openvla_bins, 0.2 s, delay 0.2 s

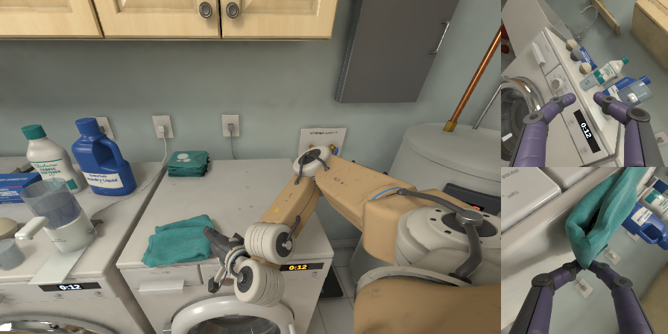R -104 181 552, -50 -9 86, -68 -58 -46, 0, tips 0 -8 147, 0 8 148. L -536 313 296, -59 -36 72, 43 -90 -9, 24, tips 0 21 146, 0 -20 146. Base. Head -45 31. Camera 499, 0 -85 -52

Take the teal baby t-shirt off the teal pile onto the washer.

137 133 133 128 126 132 0 128 128 128 128 128 128 128 128 128 128 128 128 49 128 128 128 128 128 128 128 128 128 128 128
